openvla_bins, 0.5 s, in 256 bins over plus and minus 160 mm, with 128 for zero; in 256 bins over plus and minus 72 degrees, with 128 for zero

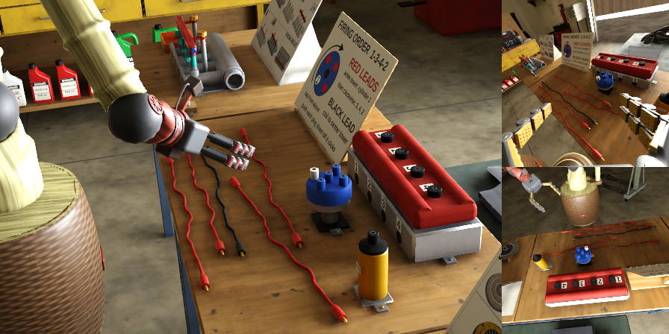R -63 -46 1482, 41 11 90, 81 41 -42, 132. Camera 951, -6 -88 -47

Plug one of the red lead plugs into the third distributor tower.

144 140 149 112 125 123 178
